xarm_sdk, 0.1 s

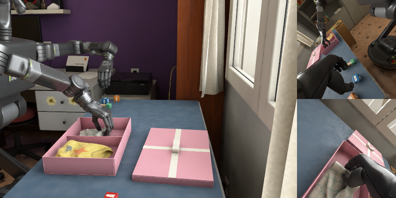R 568 -142 40, 0 0 -100, 99 13 0, 4, tips 15 39 123, 21 58 125, 3 58 126, -14 61 123, -28 79 111. L 398 317 125, 0 0 -100, -4 100 0, 50, tips 15 -15 124, 21 -79 125, 4 -79 125, -13 -80 122, -27 -82 109. Base. Camera 967 -1105 469, -20 94 -28, 98 21 -1
right.set_servo_cartesian([567.8, -142.2, 39.8, -180.0, -0.2, 97.7])
right.set_gripper_position(37)
right.move_thumb(15.5, 39.0, 122.6)
right.move_index(21.0, 58.1, 125.3)
right.move_middle(3.4, 58.2, 125.6)
right.move_ring(-13.7, 61.1, 122.9)
right.move_little(-27.8, 78.6, 110.6)
left.set_servo_cartesian([397.8, 317.3, 125.2, 180.0, 0.2, -178.0])
left.set_gripper_position(441)
left.move_thumb(14.9, -14.6, 124.3)
left.move_index(20.6, -79.3, 125.1)
left.move_middle(3.7, -79.4, 125.3)
left.move_ring(-12.7, -79.6, 121.9)
left.move_little(-27.4, -81.9, 108.9)
base.move(0.0, 0.0, 0.0)

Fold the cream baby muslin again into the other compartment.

right.set_servo_cartesian([567.7, -142.3, 39.7, -180.0, -0.2, 97.6])
right.set_gripper_position(323)
right.move_thumb(15.5, 20.0, 124.6)
right.move_index(21.3, 72.3, 125.8)
right.move_middle(4.4, 72.2, 125.6)
right.move_ring(-12.9, 67.4, 121.9)
right.move_little(-27.8, 74.6, 109.6)
left.set_servo_cartesian([397.8, 317.2, 125.2, 180.0, 0.1, -178.0])
left.set_gripper_position(442)
left.move_thumb(15.0, -14.9, 124.3)
left.move_index(20.6, -78.9, 125.1)
left.move_middle(3.7, -79.0, 125.3)
left.move_ring(-12.6, -79.3, 121.9)
left.move_little(-27.6, -81.5, 108.9)
base.move(0.1, 0.0, 0.0)
